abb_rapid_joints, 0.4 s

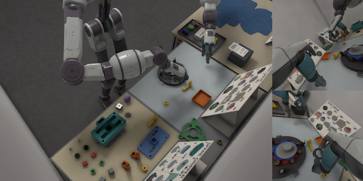R joints 68 41 -76 113 43 -60 37, 619 -8 949, 2 1 -100, 79 61 2, 24, tips 25 28 134, 25 88 135, 9 55 79. L joints 73 74 -93 113 62 1 9, 621 259 968, 37 -34 -87, -64 58 -50, 73, tips 21 6 153, 21 -122 154, 9 -54 93. Torso joints 553. Base. Camera 1150 -829 2249, -40 38 -83, 66 75 3
T_ROB_R: MoveAbsJ [68.1,40.9,-75.8,113.2,43.2,-60.0,36.6], vmax, fine, tool0;
T_ROB_R: g_MoveTo 23.7;
T_ROB_R: Set_thumb [24.6,27.7,133.5];
T_ROB_R: Set_index [25.0,88.2,134.7];
T_ROB_R: Set_middle [8.9,55.2,78.7];
T_ROB_L: MoveAbsJ [73.3,74.3,-92.9,112.5,62.2,0.5,9.0], vmax, fine, tool0;
T_ROB_L: g_MoveTo 73.2;
T_ROB_L: Set_thumb [21.3,5.6,152.9];
T_ROB_L: Set_index [20.9,-121.6,154.2];
T_ROB_L: Set_middle [8.6,-54.5,93.0];
Set_torso [553.1];
Set_base [0.0,0.0,0.0];

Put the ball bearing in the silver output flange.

T_ROB_R: MoveAbsJ [65.8,35.8,-77.4,119.9,35.0,-68.2,46.4], vmax, fine, tool0;
T_ROB_R: g_MoveTo 8.2;
T_ROB_R: Set_thumb [25.9,47.9,125.9];
T_ROB_R: Set_index [28.0,68.0,126.5];
T_ROB_R: Set_middle [8.9,55.2,78.6];
T_ROB_L: MoveAbsJ [73.2,74.3,-92.7,112.6,62.2,0.5,9.0], vmax, fine, tool0;
T_ROB_L: g_MoveTo 73.6;
T_ROB_L: Set_thumb [21.2,5.6,152.9];
T_ROB_L: Set_middle [8.6,-54.3,92.2];
Set_base [-0.2,0.0,0.0];
